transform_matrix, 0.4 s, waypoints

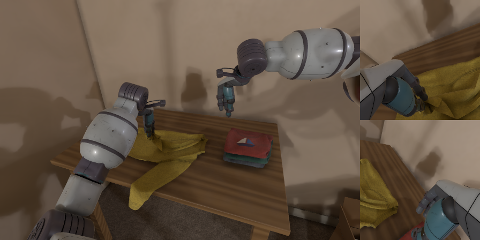R 759 -126 213, 0 0 -100, 99 -13 0, 36, tips 21 30 153, 30 87 155, 6 86 154. L 887 186 101, 0 0 -100, -98 20 0, 0, tips 18 -48 154, 34 -62 154, 5 -67 155. Base. Camera 139 238 551, 85 -23 -48, -29 -96 -5
right matrix: 0.126 0.992 -0.002 0.759 0.992 -0.126 -0.002 -0.126 -0.002 -0.002 -1.000 0.213; gripper: 0.036; thumb: 0.021 0.030 0.153; index: 0.030 0.087 0.155; middle: 0.006 0.086 0.154
left matrix: -0.197 -0.980 -0.003 0.887 -0.980 0.197 0.004 0.186 -0.003 0.004 -1.000 0.101; gripper: 0.000; thumb: 0.018 -0.048 0.154; index: 0.034 -0.062 0.154; middle: 0.005 -0.067 0.155
base: 0.000 0.000 0.000

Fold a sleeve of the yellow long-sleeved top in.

right matrix: 0.126 0.992 -0.002 0.759 0.992 -0.126 -0.001 -0.126 -0.001 -0.002 -1.000 0.214; gripper: 0.037; thumb: 0.021 0.029 0.154; middle: 0.006 0.087 0.155
left matrix: -0.003 -1.000 0.002 0.913 -1.000 0.003 0.001 0.182 -0.001 -0.002 -1.000 0.098; thumb: 0.024 -0.077 0.142; index: 0.029 -0.047 0.147; middle: 0.006 -0.056 0.150
